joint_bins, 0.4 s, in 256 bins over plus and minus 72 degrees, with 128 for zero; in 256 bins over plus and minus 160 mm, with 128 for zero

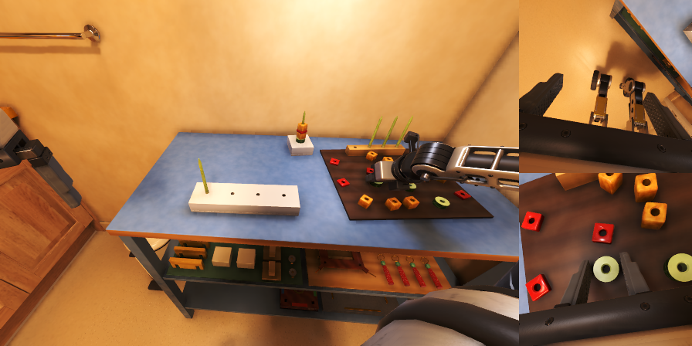R joints 80 105 -107 112 -134 40 61, 362 -558 846, 53 -30 -79, -49 -87 0, 40. L joints 109 45 -88 108 -72 100 -115, 397 169 1054, 0 0 -100, 0 -100 0, 110. Torso joints 376. Camera 116 -38 1258, 68 -34 -65, -44 -90 0

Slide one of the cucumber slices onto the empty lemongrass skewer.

128 128 128 128 128 128 128 76 128 128 128 128 128 128 128 255 128
